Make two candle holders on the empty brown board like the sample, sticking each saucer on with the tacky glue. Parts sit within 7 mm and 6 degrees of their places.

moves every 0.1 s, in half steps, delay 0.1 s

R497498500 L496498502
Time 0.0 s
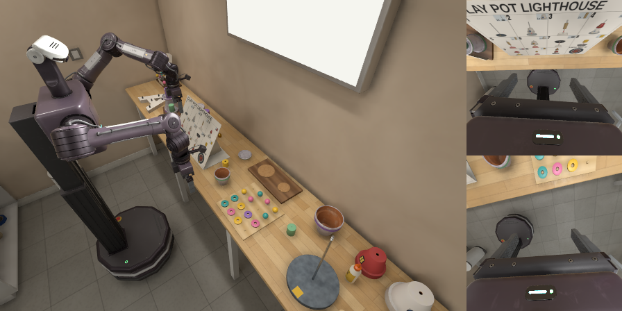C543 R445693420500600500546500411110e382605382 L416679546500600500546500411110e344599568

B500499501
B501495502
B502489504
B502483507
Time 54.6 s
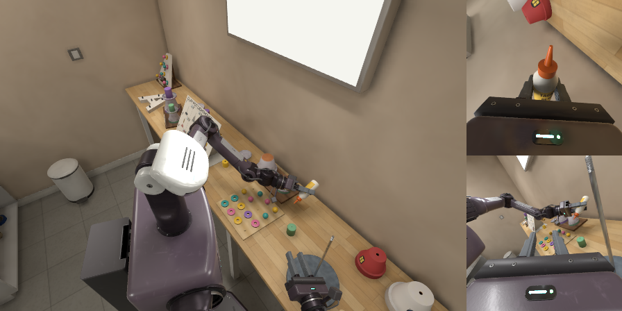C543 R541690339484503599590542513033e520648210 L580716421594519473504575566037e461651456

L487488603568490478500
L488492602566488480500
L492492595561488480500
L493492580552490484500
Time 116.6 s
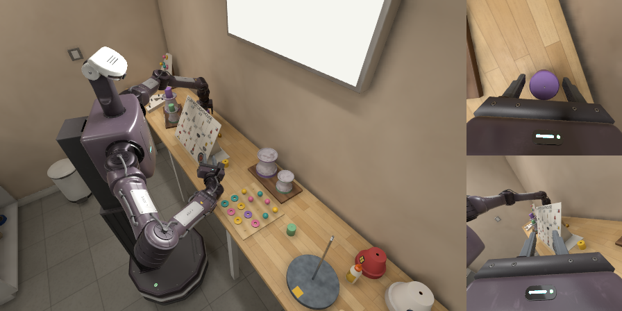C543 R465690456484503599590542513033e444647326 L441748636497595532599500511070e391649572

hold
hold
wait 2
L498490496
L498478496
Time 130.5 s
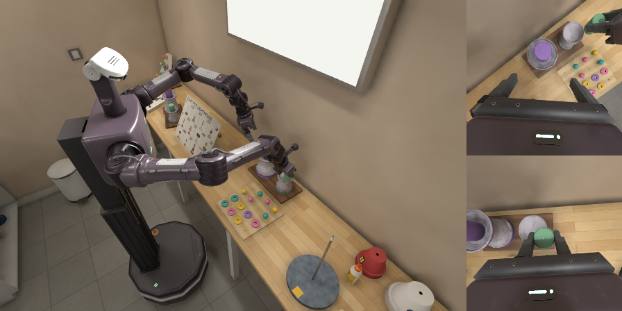C543 R559716449540587528557500418039e477634382 L520691491534594495486500401110e436621538

R497498532500490500500
R498498514
hold
hold
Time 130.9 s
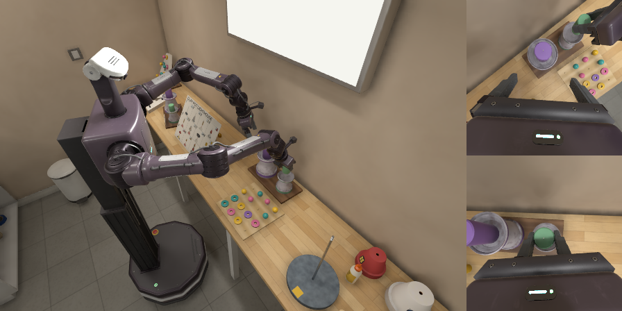C543 R559716460537587532566500424039e478635390 L520691492534594495486500401110e436622538

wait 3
R497498497
R497498495
hold
hold
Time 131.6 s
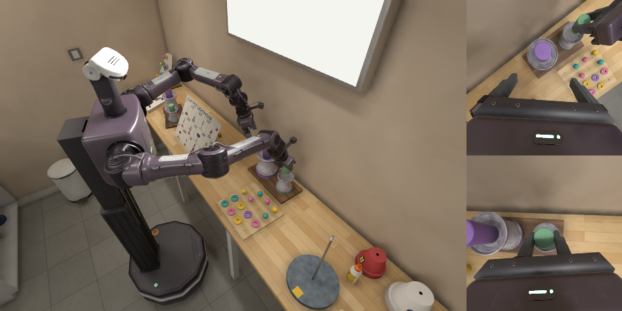C543 R559716460537587532565500424039e478635389 L520691492534594495486500401110e436622538

hold
R497504500
R497512500497500500500
R496522499
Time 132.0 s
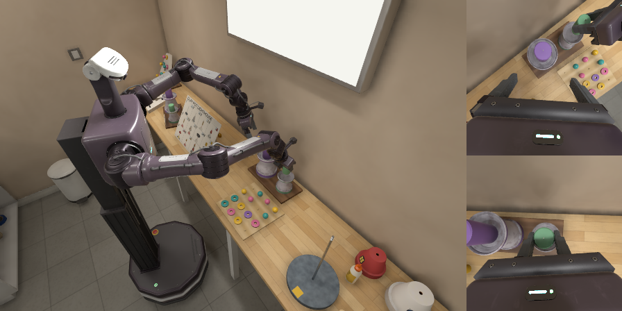C543 R560717460537587532565500424039e478636389 L520691491534594495486500401110e436622538

R496526499499500502500
R497528497499500502500
R497526497
R497522497
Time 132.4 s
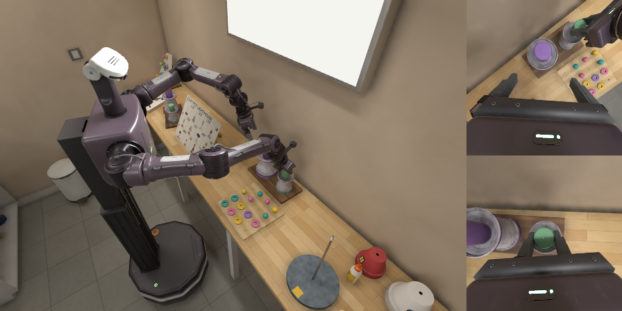C543 R560723460536588531565500424039e478639392 L520691491534594495486500401110e436622538

R496516499
R497508500
R497504500
hold
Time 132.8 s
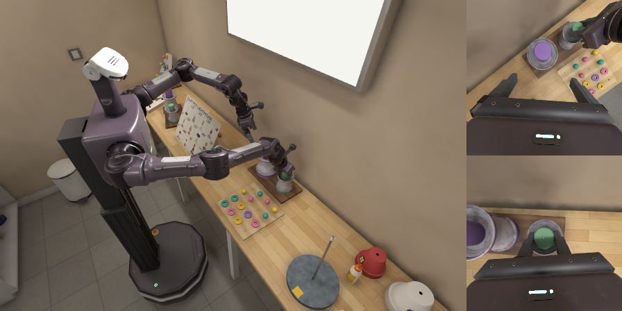C543 R560727460536588531565500424039e478641393 L520691491534594495486500401110e436622538

hold
R496500499499500502523
hold
R496500499500500500500
R496500499
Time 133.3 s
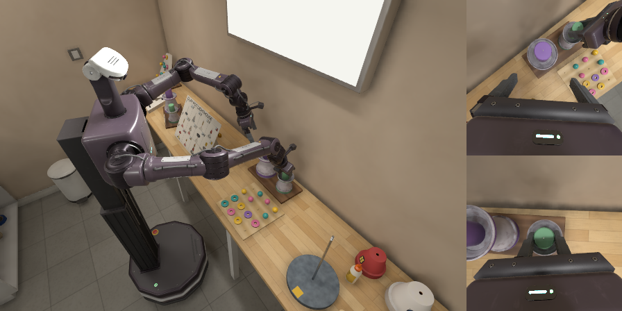C543 R560727460536588530565499424044e478642394 L520691491534594495486500401110e436622538

hold
hold
R494492498
R493484496
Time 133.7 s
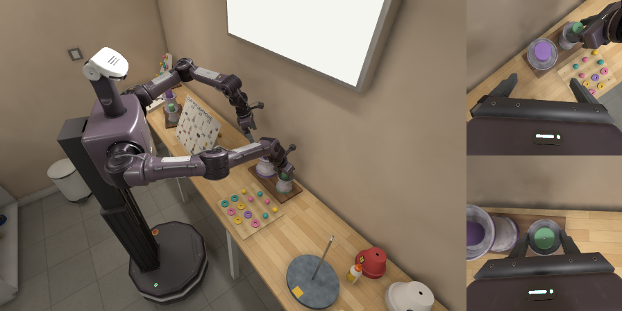C543 R560727460536588531565500424062e478642393 L520691491534594495486500401110e436622538

R492468494
R488450490
R479432485500500500540e498458477
R470420480500500500540e494448466
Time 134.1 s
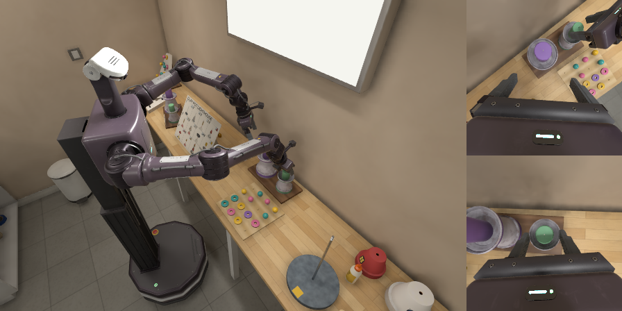C543 R558721459536588531565499424062e478638389 L520691492534594495486500401110e436622538

R465420476500500500540
R461430475500500500540
R467444480500500500536
R477464486
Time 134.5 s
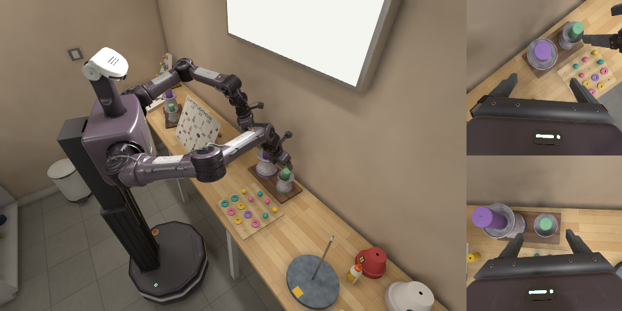C543 R551704454536588531565499424089e475627378 L520691491534594495486500401110e436622538

R488482493
R494492498
hold
hold
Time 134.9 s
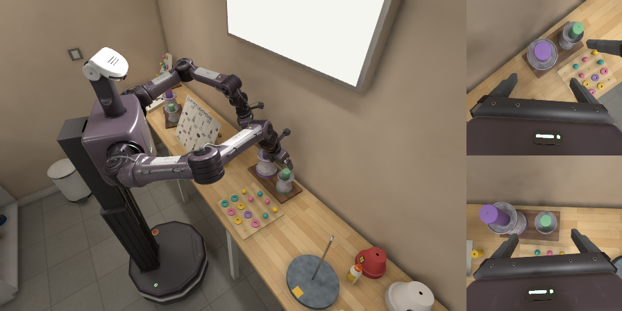C543 R549699452536588531565499424110e474624375 L520691491534594495486500401110e436622538

hold
hold
hold
hold
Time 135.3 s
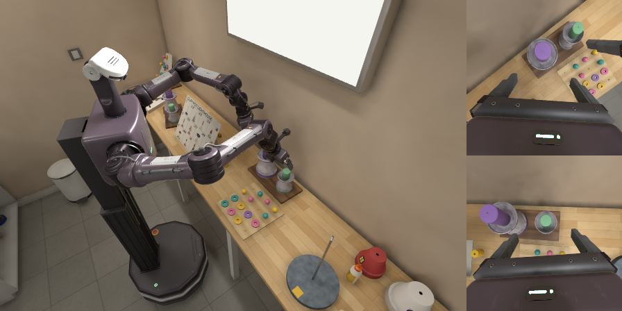C543 R549699452536588531565499424110e474624375 L520691491534594495486500401110e436622538

hold
hold
hold
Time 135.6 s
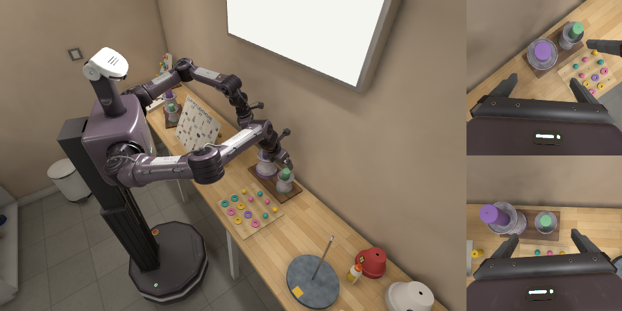C543 R549699452536588531565499424110e474624375 L520691491534594495486500401110e436622538

hold
hold
hold
hold
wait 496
done
